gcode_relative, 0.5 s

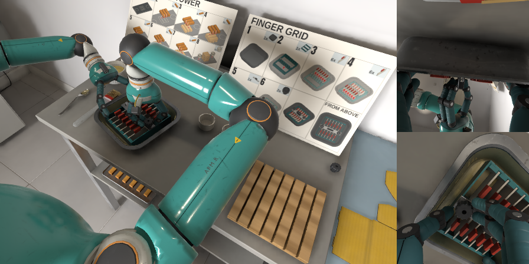R 478 -72 63, 0 1 -100, -23 97 1, 26, tips 0 -22 145, 12 21 147, -12 21 147. L 536 41 49, -41 -78 -48, 90 -43 -6, 126, tips 0 73 146, 12 -73 146, -12 -73 146. Camera 68 -328 594, 61 15 -78, 29 -96 4

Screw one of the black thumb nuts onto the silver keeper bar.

T1 G91 G1 X-1.0 Y-0.3 Z-4.1 A0.1 B0.1 C-21.5 S0.9
T1 M100 (thumb) 0.0 10.6 -3.8
T1 M100 (index) 0.0 -7.8 -2.9
T1 M100 (middle) 0.0 -7.7 -2.9
T2 G91 G1 X0.0 Y0.0 Z0.0 A0.0 B0.0 C0.0 S126.0
